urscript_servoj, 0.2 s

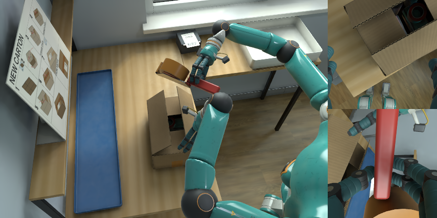R joints 94 72 -44 77 144 -73 -54, 583 -153 342, 3 92 -39, 13 38 91, 16, tips 0 -17 145, 12 17 146, -12 15 145. L joints 127 44 -72 99 -93 93 -5, 528 6 247, 35 1 -94, 3 -100 1, 126, tips 0 75 145, 12 -74 147, -12 -74 147. Torso joints 390. Base. Camera 358 524 1144, 28 -51 -81, -89 -45 -2
servoj([1.6483, 1.2641, -0.7670, 1.3521, 2.5159, -1.2805, -0.9365]) # right
rq_move(223) # right
set_thumb([0.000, -0.017, 0.145]) # right
set_index([0.012, 0.017, 0.146]) # right
set_middle([-0.012, 0.015, 0.145]) # right
servoj([2.2178, 0.7759, -1.2620, 1.7273, -1.6230, 1.6293, -0.0956]) # left
rq_move(0) # left
set_thumb([0.000, 0.075, 0.145]) # left
set_index([0.012, -0.074, 0.147]) # left
set_middle([-0.012, -0.074, 0.147]) # left
set_torso([0.390])
set_base([0.000, 0.000, 0.0000])

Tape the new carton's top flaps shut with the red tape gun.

servoj([1.6443, 1.2669, -0.7649, 1.3583, 2.5143, -1.2743, -0.9435]) # right
rq_move(254) # right
set_thumb([0.000, 0.008, 0.132]) # right
set_index([0.012, -0.004, 0.137]) # right
set_middle([-0.012, -0.001, 0.138]) # right
servoj([2.2159, 0.7761, -1.2629, 1.7292, -1.6237, 1.6283, -0.0944]) # left
set_index([0.012, -0.074, 0.146]) # left
